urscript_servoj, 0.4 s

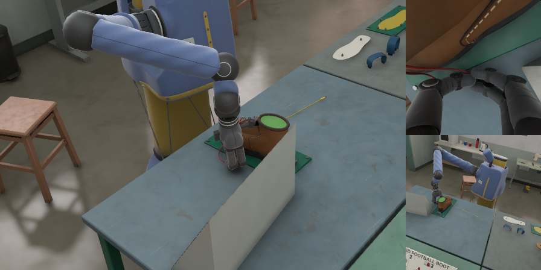R joints 124 35 -125 99 -71 32 163, 769 -225 806, -11 8 -99, 97 -21 -13, 0, tips 0 -7 158, 15 4 160, -15 4 160. Torso joints 406. Base. Camera 1942 -880 1911, -73 35 -59, 49 87 -9
servoj([2.1705, 0.6031, -2.1872, 1.7354, -1.2308, 0.5669, 2.8459])
rq_move(255)
set_thumb([0.000, -0.007, 0.158])
set_index([0.015, 0.004, 0.160])
set_middle([-0.015, 0.004, 0.160])
set_torso([0.406])
set_base([0.000, 0.000, 0.0000])

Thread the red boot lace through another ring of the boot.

servoj([2.1828, 0.6246, -2.1905, 1.7461, -1.2434, 0.5676, 2.8302])
rq_move(254)
set_thumb([0.000, -0.004, 0.156])
set_index([0.015, 0.001, 0.158])
set_middle([-0.015, 0.001, 0.159])
set_base([0.000, 0.000, -0.0002])
